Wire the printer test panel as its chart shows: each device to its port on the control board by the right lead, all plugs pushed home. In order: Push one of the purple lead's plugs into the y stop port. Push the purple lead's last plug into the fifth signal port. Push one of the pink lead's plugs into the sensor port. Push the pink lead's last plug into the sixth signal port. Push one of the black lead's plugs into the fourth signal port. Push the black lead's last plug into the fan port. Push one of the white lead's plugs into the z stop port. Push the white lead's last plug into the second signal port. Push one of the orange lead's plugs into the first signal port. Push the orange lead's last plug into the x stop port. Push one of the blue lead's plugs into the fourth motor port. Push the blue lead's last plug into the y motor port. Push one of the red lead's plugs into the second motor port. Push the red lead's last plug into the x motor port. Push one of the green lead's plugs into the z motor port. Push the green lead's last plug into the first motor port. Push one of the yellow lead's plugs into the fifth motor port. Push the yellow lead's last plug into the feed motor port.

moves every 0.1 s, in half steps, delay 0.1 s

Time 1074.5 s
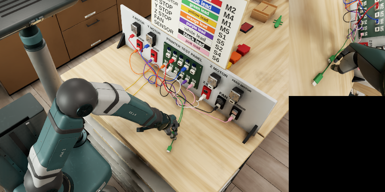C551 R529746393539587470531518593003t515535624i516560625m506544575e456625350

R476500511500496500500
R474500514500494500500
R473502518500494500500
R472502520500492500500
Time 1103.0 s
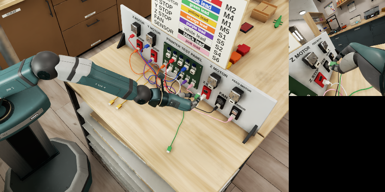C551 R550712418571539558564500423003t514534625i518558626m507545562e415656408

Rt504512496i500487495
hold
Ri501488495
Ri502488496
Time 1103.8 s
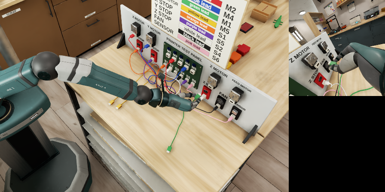C551 R551712417571539558563501423004t517533625i516559626m507545562e415656408

R538504524509500512500t500512497
R538502524508500510500t500514496i502486495
R529500520506500507500
R522498516t501516495i503484494
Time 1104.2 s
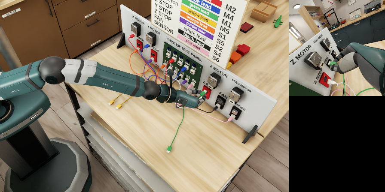C551 R558713423568541561563510423004t517533625i516558626m507545562e419664410

R517498513500498500500t501512497i502487496
R510500510
R505500505i501487495
Rt501513496
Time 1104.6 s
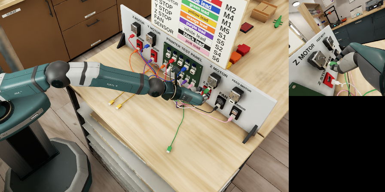C551 R561713426567542562564511424004t516533625i516558626m507545562e421670411

hold
hold
R501500506497498497500
R504502509492496493500t500512497i502489496
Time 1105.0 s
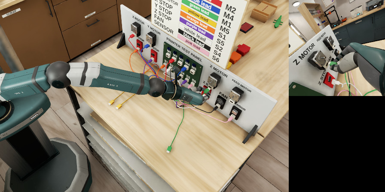C551 R562713426567542562564511424004t516532625i516558626m507545562e421670411

R506502507492496493500t500511497
R505500503495498495500i502489497
R502500502497498497500
R502500502
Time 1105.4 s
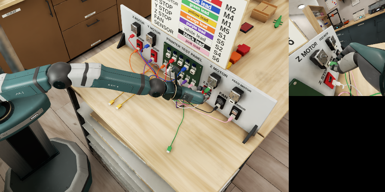C551 R563713427567542562566505425005t516532625i516558625m507545562e422672412

R502500502t501510497i501489496
R502498502
R502498502
Rt502512497
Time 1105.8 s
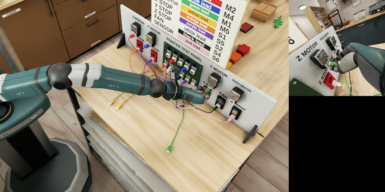C551 R563713427567541562566504425005t515532625i516558626m507545562e422673412

R500500502t502513497i502488496
Rt502515496i502486495
Rt502517495i502485494
Rt502518494i503483493
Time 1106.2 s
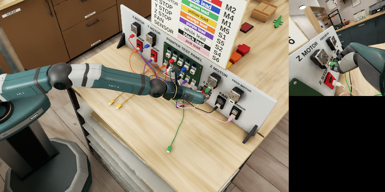C551 R563713428567541562566504425004t515532625i516558626m507545562e422673412

Rt503520494i504481493
hold
R502496500500500502500
Rt503518494i500480492
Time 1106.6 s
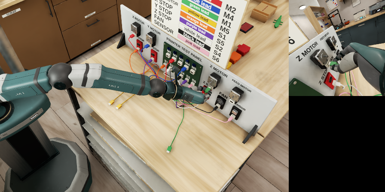C551 R563713427567541562566504425003t515534625i519559626m507545562e422673412

R501494504
R501494504502500500500
Rt506518494
R502496502502500502500
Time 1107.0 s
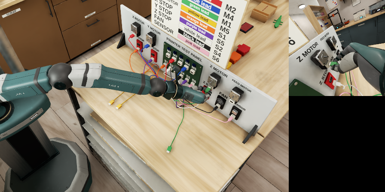C551 R563713428567542562566505425003t514534625i516559626m507545562e422673412

R503494503502500502500
R503496505502500502500
R504496507503500503500
R506498509505500503500
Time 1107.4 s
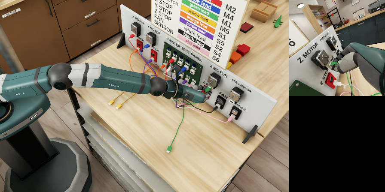C551 R563712428566542562566507425003t514534625i516559626m507545562e422673412

R506498509
R506498509502500502500
hold
R504500509t508518494i503481492
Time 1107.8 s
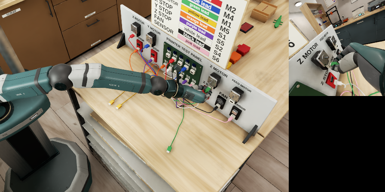C551 R564712428566542562565510425003t513534625i516559626m507545562e422674412

R504500509
hold
hold
R504500509507502503500t509520493i505476490
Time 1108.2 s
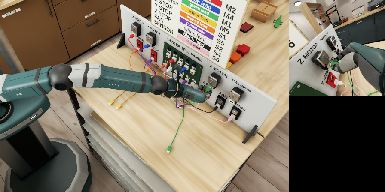C551 R564712428566542563565510425003t513535624i515559626m507545562e422674412

R503500514512504508500t510530487i507467484m500500501
R503502516t510531486i507466483
R505504515i507466482
R509502512495496497500i507467483
